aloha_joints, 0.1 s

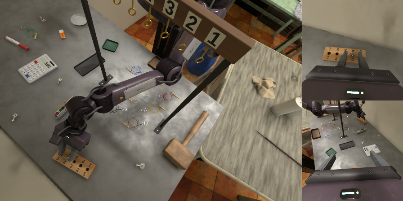R joints 48 114 -49 116 -37 54 -126, 409 -341 272, 32 74 -59, 94 -32 11, 110. L joints 45 7 -27 57 6 -60 -147, 787 198 64, 68 20 -71, 27 -96 0, 33. Torso joints 733. Base. Camera 645 370 669, -37 -15 -92, -67 72 15
[0.791, 0.128, -0.466, 0.995, 0.102, -1.041, -2.570, 0.30, 0.841, 1.998, -0.852, 2.031, -0.640, 0.948, -2.194, 1.00, 0.733, 0.000, 0.000, 0.000]

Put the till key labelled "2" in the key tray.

[0.806, 0.117, -0.470, 0.926, 0.093, -0.987, -2.562, 0.30, 0.842, 2.000, -0.853, 2.032, -0.639, 0.949, -2.194, 1.00, 0.733, 0.000, 0.000, 0.000]
